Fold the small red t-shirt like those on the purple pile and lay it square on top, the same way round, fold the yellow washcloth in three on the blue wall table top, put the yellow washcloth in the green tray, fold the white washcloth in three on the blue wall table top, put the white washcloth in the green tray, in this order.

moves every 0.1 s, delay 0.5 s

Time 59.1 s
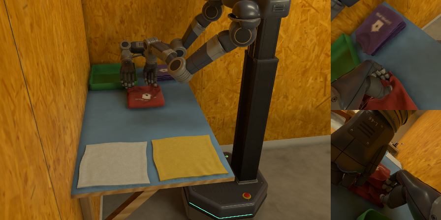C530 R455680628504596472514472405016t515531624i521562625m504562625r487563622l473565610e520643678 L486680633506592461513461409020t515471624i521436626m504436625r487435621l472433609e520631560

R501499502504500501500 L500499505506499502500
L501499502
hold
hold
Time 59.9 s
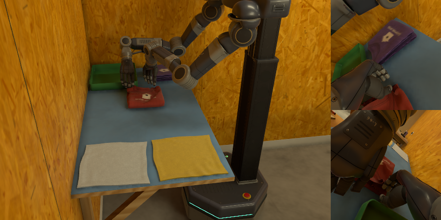C530 R454680633501599489515489402016t515531624i521562625m504562625r487563622l473565610e519642680 L485680641503599483518483403020t515471624i521436626m504436625r487435621l472433609e524636558

R501485502500502500500m500509500r500509500l500510499 L505474498503496501500r500498500
R501485503500502500500t500495500m500503500 L504476497503496500500t500501500
R500485502501502500500t500498500 L505478495503495500500
R501484501501502500500 L505481493503493501500
R502484501501503500500 L505484490502491501500
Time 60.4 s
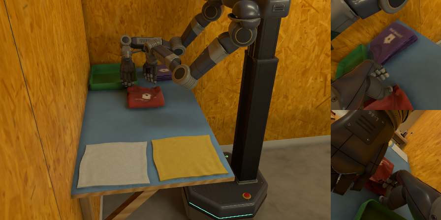C530 R454677633501599490513490401044t515518624i521577625m504576625r487574622l472577610e519641681 L486673641503599486522485404034t515477624i521428626m504429625r487428621l472426609e524635557

R502485501501507500500t500501500 L507486486501489501500
R502485500501511500500 L507486481502489501500e507506485
R502486499501514500500 L509487476502489501500e510508482
R503486499501516500500 L510488471501488501500e513510482
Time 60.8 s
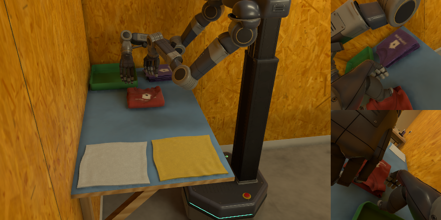C530 R453671635501600490511490401051t515514624i521579625m504579625r487579622l472582609e518640682 L487665640503599490528490405035t515478624i521428626m504428626r487428621l472426609e524636554

R503486500501517500500 L510489467502488501500
R503487499501518500500 L510489464502487501500
R503489499501518500500 L511491461501487501500
R503491499501518500500 L511493460501487501500
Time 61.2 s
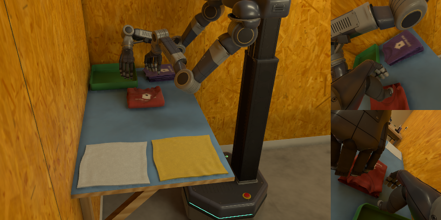C530 R454664635500600492494492400050t515514624i521579625m504579625r487579622l472582609e521642683 L490658631502600494546494411035t515478624i521428626m504428626r487428621l472426609e528639547

R503493499501518500500 L511496461502487501500
R504496499501518499500 L510498463501487501500
R504497500500518500500 L510499464500487501500
R504497499500517500500 L509500464500487501500e531511496
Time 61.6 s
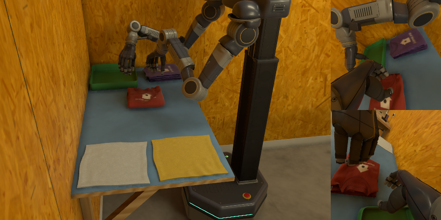C530 R455658635498600494468493406050t515515624i521579625m504579625r487579622l472582609e525646682 L494653616501600498563497422035t515478624i521428626m504428626r487428621l472426609e538646539

R504497499500517500500 L508500464500486501500
R504498498500517500500 L508500464500486501500
R504498499500517500500 L508500465499487501500
R504498499501517500500 L508501465499487501500
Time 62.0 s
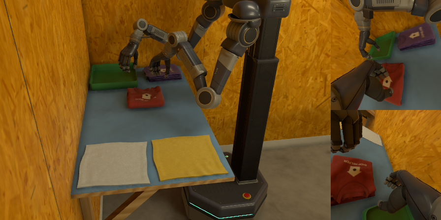C530 R455656635497600495445495416050t515515624i521579625m504579625r487579622l472582609e530649680 L498652601500600501576501435035t515478624i521428626m504428626r487428621l472426609e553653536

R504498498501517500500 L507501465500487501500
R504498498500517500500e505503497 L506501465500487501500
R504499499500516500500 L506501465499488501500
R504499499500516500500 L506501466499488501500
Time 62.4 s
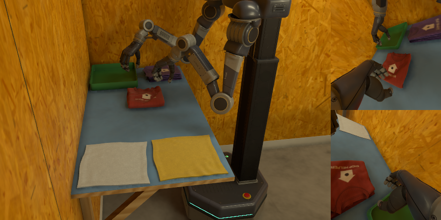C530 R457656635496600496425494434050t515515624i521579625m504579625r487579622l472582609e534652677 L501652585497600502588503453035t515478624i521428626m504428626r487428621l472426609e568658538

R504498498500515500500 L506501466500488501500
R504499498500515500500 L505501467500489501500
R504499498501514500500 L504501469500489501500
R504499497501513500500 L504502470500489501500
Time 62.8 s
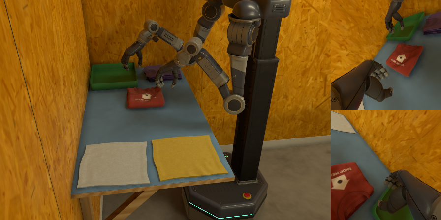C530 R458655634495600497410494456050t515515624i521579625m504579625r487579622l472582609e537654675 L504652570496600501596505471035t515478624i521428626m504428626r487428621l472426609e580660549

R504499498500513500500 L505502471500490501500
R504499498500512500500 L504501472499491501500
R504499498500511500500 L503501474500491501500
R504499499500510500500 L503502476500492501500
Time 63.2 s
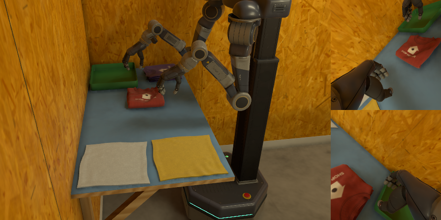C530 R459655634495600498402495479050t515515624i521579625m504579625r487579622l472582609e538655672 L506653555494600501599506489035t515478624i521428626m504428626r487428621l472426609e585660557

R503500499500509500500 L503502479500493501500
R503500499500508500500 L503501482500494501500
L502500490500496500500
L501500497
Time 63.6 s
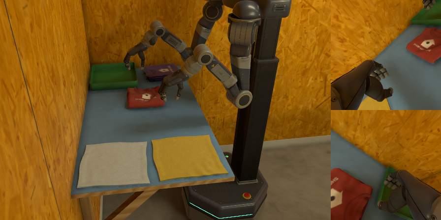C530 R461654633495600500400495498050t515515624i521579625m504579625r487579622l472582609e537655670 L507653542492600500600508504035t515478624i521428626m504428626r487428621l472426609e585660560

hold
hold
R501499500
hold
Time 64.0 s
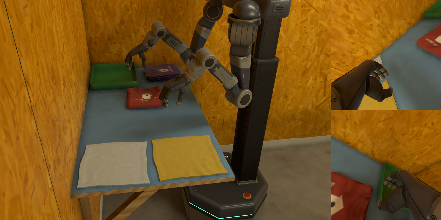C530 R462654632495600500401495511050t515515624i521579625m504579625r487579622l472582609e536654669 L508654533491600499599509514035t515478624i521428626m504428626r487428621l472426609e585660561

hold
L501500501
hold
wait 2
B499503499
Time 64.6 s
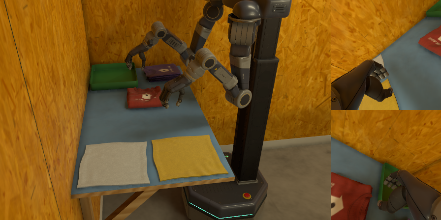C530 R462654632495600500401495511050t515515624i521579625m504579625r487579622l472582609e536654669 L508654533492600499599508515035t515478624i521428626m504428626r487428621l472426609e585660561

B497513497
B494526494
R502498496501501501500 L503500496500500501500 B491539491
B488549489
B487555487
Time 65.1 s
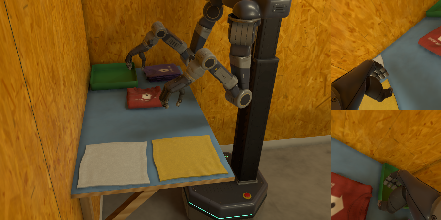C530 R462654632495600500401495511050t515515624i521579625m504579625r487579622l472582609e536654668 L508655533492600499599508515035t515478624i521428626m504428626r487428621l472426609e585660561

L501500499 B487557487
B487556487
R500501502 B488551488
B490543490
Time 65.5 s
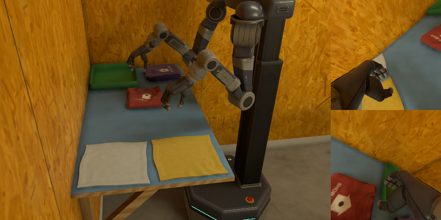C530 R467654623494600501401494514050t515515624i521579625m504579625r487579622l472582609e544654654 L511654523491600499599509512035t515478624i521428626m504428626r487428621l472426609e590660546

B493532492
B496520495
hold
hold
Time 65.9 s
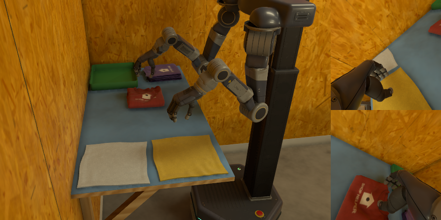C530 R478654601494600501402494518050t515515624i521579625m504579625r487579622l472582609e555654633 L518655499491600500599509508035t515478624i521428626m504428626r487428621l472426609e597660523

hold
hold
hold
hold
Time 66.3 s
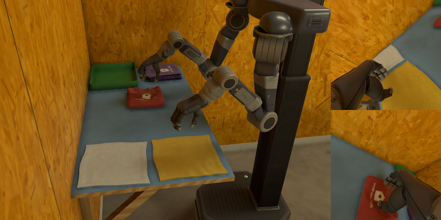C530 R482654593494600502402494520050t515515624i521579625m504579625r487579622l472582609e559655624 L520655490491600500599509506035t515478624i521428626m504428626r487428621l472426609e599660513

hold
hold
R500500499500504500500t500501500i500499500m500499500l500499500
R499500497500507501500
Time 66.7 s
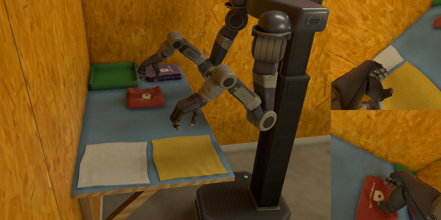C530 R481654594494600501402494520050t515515624i521579625m504579625r487579622l472582609e559655624 L519654492491600499599509506035t515478624i521428626m504428626r487428621l472426609e599660514

R499500496500509501500
R499501495500511500500
R498501495501512501500
R498502496501513501500
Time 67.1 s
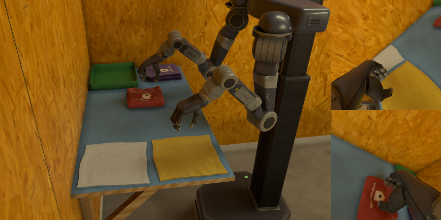C530 R481654594494600501403494522050t515515624i521579625m504579625r487579622l472582609e558654624 L520654491491600499599509506035t515478624i521428626m504428626r487428621l472426609e599660514

R498503495500514501500
R498504495500514501500
R498505496501515501500
R498505496501516501500
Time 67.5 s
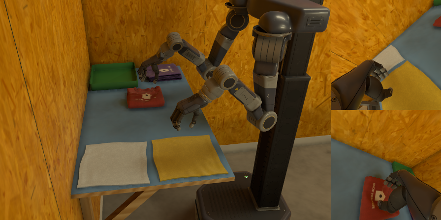C530 R480655592494600503407493535048t515515624i521578625m504578625r487579622l472581609e555653622 L520654491491600499599509506035t515478624i521428626m504428626r487428621l472426609e599660514

R498506496500516501500
R498507496500516501500
R498507497501516501500
R498507498501516500500
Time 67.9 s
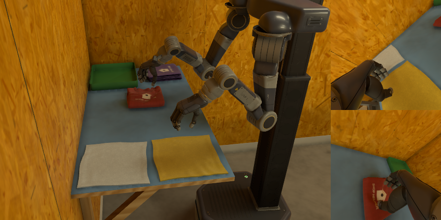C530 R479657590493600505417492554048t515515624i521578625m504578625r487579622l472581609e551651618 L520654491491600499599509506035t515478624i521428626m504428626r487428621l472426609e599660514

R498507499501516500500e494496484
R499507499501516501500e501499475
R499508499501515501500e505500471
R499509499501514501500e505499473
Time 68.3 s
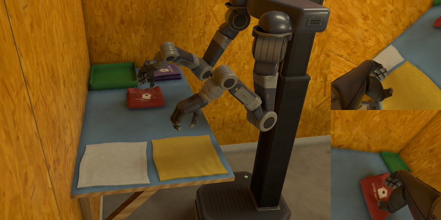C530 R478660588493599507433490574048t515515624i521578625m504578625r487579622l472581609e546649613 L520654491491600499599509506035t515478624i521428626m504428626r487428621l472426609e599660514

R500510499501514501500e502497477
R500512499501513500500e500496481
R500513500501512500500e499495486
R500514500501511501500e499496490
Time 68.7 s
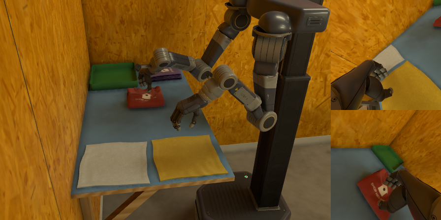C530 R476664588495599511456488589048t515515624i521578625m504578625r487579622l472581609e546648604 L520654491491600499599509506035t515478624i521428626m504428626r487428621l472426609e599660514

R501517500500509501500
R501520500500507500500
R501513501
hold
